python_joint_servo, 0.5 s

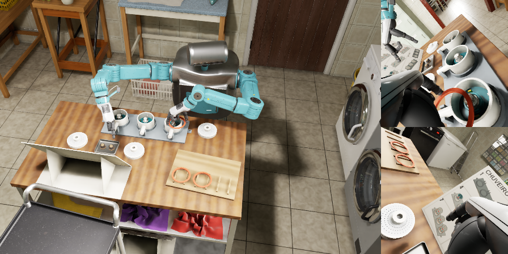R joints 134 62 -87 76 102 -79 -10, 637 -398 152, 0 0 -100, 90 44 0, 71, tips 15 -12 123, 15 104 124, 6 44 74. L joints 122 11 -77 101 89 -69 23, 483 -101 94, 1 0 -100, -34 94 0, 59, tips 15 3 125, 15 -98 126, 6 -45 63. Torso joints 86. Base. Camera 1784 138 1418, -69 -9 -72, -15 99 2
right.servo_j([2.343, 1.090, -1.512, 1.328, 1.776, -1.380, -0.174])
right.gripper.move(0.071)
right.move_thumb(0.015, -0.012, 0.123)
right.move_index(0.015, 0.104, 0.124)
right.move_middle(0.006, 0.044, 0.074)
left.servo_j([2.127, 0.199, -1.338, 1.764, 1.555, -1.200, 0.401])
left.gripper.move(0.059)
left.move_thumb(0.015, 0.003, 0.125)
left.move_index(0.015, -0.098, 0.126)
left.move_middle(0.006, -0.045, 0.063)
torso.move(0.086)
base.move(0.000, 0.000, 0.000)

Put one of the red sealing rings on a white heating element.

right.move_index(0.015, 0.105, 0.124)
right.move_middle(0.006, 0.043, 0.074)
left.servo_j([2.117, 0.119, -1.337, 1.775, 1.542, -1.182, 0.412])
left.gripper.move(0.044)
left.move_thumb(0.016, -0.009, 0.126)
left.move_index(0.015, -0.084, 0.128)
left.move_middle(0.006, -0.044, 0.063)
